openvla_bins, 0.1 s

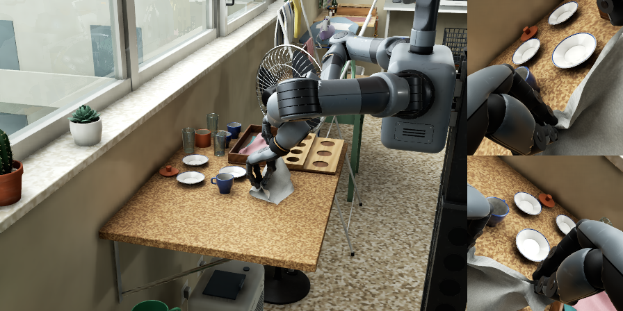R 130 -37 1820, -1 94 33, -97 -8 21, 0, tips 16 41 124, 24 52 125, 6 52 125, -13 48 121. L 84 79 1741, 1 90 44, 94 15 -32, 0, tips 17 -36 123, 24 -51 125, 6 -51 123, -13 -48 121. Base. Camera 794, 0 -92 -39

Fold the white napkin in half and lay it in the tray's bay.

128 128 128 128 128 128 0 128 128 128 128 128 128 128 128 128 128 128 128 128 127 127 128 128 128 0 128 128 128 128 128 128 128 128 128 128 128 128 128 128 128
